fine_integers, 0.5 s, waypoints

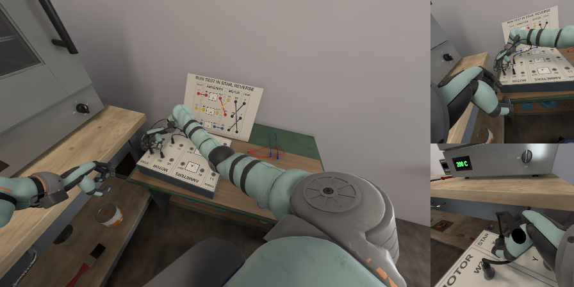R 594 -78 111, -50 56 -66, 76 65 -2, 8, tips 14 25 91, 15 54 92, 5 37 62. L 430 48 225, -20 -43 -88, -91 42 0, 11, tips 14 -22 90, 14 -57 92, 6 -36 62. Base. Head -36 41. Camera 143 -49 613, 50 -44 -75, -57 -81 9
59363,-7822,11055,-9785,-21185,-4176,840,1448,2458,9082,1456,5436,9151,531,3680,6193,43016,4763,22483,14496,-22799,3626,1144,1408,-2247,9032,1427,-5654,9154,554,-3650,6248,0,0,0,-6203,7184

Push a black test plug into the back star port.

59306,-7765,11566,-9775,-21162,-4185,749,1461,2464,9094,1440,5411,9153,529,3692,6218,43052,4757,22446,14500,-22800,3611,1132,1446,-2207,9004,1389,-5640,9150,555,-3652,6260,-1,0,0,-6190,7180
